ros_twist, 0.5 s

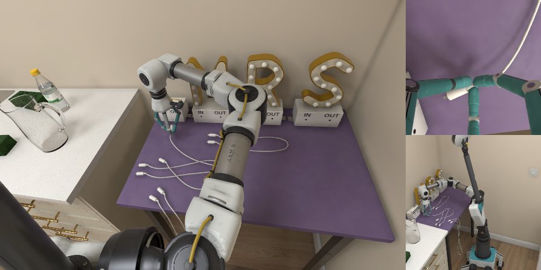R 658 -39 44, 3 1 -100, -66 76 -1, 4, tips 0 -9 198, 6 3 198, -8 5 198. Base. Camera 6 -276 696, 68 11 -72, 2 -99 -13

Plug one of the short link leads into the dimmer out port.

twist: {linear: {x: 0.041, y: 0.003, z: -0.003}, angular: {x: -0.01, y: -0.02, z: -0.34}}
gripper: {position: 0.000}
thumb: {thumb_x: 0.000, thumb_y: 0.000, thumb_z: 0.000}
index: {index_x: 0.000, index_y: 0.000, index_z: 0.000}
middle: {middle_x: 0.000, middle_y: 0.000, middle_z: 0.000}
cmd_vel: {linear: {x: 0.000, y: 0.000}, angular: {z: 0.000}}
